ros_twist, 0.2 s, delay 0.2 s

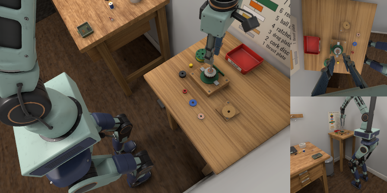R 548 -80 988, -1 0 -100, -93 -37 1, 32. Base. Camera 246 -355 1479, 8 48 -87, 85 -49 -19

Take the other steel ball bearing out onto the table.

twist: {linear: {x: 0.000, y: -0.002, z: -0.150}, angular: {x: 0.00, y: 0.00, z: 0.00}}
gripper: {position: 0.032}
cmd_vel: {linear: {x: 0.000, y: 0.000}, angular: {z: 0.00}}
